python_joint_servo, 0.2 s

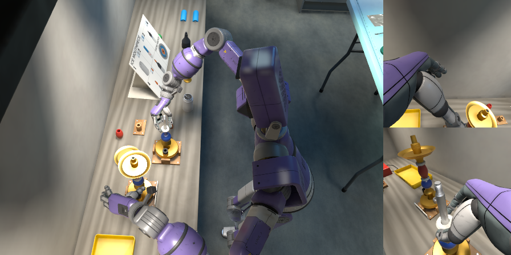R joints -44 131 13 95 23 37 110, 441 -217 217, -31 53 -78, 87 50 -1, 21, tips 15 21 124, 15 69 125, 7 44 68, -10 41 60. L joints 79 66 -37 101 97 -63 51, 518 230 475, 7 -76 -64, -100 -9 0, 96, tips 15 12 123, 21 -106 124, 4 -106 125, -13 -107 122. Torso joints 511. Base. Camera 291 733 1522, 2 -59 -81, -100 -5 2
right.servo_j([-0.768, 2.292, 0.232, 1.653, 0.401, 0.641, 1.918])
right.gripper.move(0.021)
right.move_thumb(0.015, 0.021, 0.124)
right.move_index(0.015, 0.069, 0.125)
right.move_middle(0.007, 0.044, 0.068)
right.move_ring(-0.010, 0.041, 0.060)
left.servo_j([1.379, 1.160, -0.652, 1.756, 1.686, -1.093, 0.897])
left.gripper.move(0.096)
left.move_thumb(0.015, 0.012, 0.123)
left.move_index(0.021, -0.106, 0.124)
left.move_middle(0.004, -0.106, 0.125)
left.move_ring(-0.013, -0.107, 0.122)
torso.move(0.511)
base.move(0.000, 0.000, 0.000)

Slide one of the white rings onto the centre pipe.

right.servo_j([-0.902, 2.282, 0.303, 1.602, 0.424, 0.620, 1.847])
right.gripper.move(0.006)
right.move_thumb(0.016, 0.027, 0.123)
right.move_index(0.016, 0.064, 0.125)
left.servo_j([1.378, 1.160, -0.652, 1.755, 1.687, -1.092, 0.896])
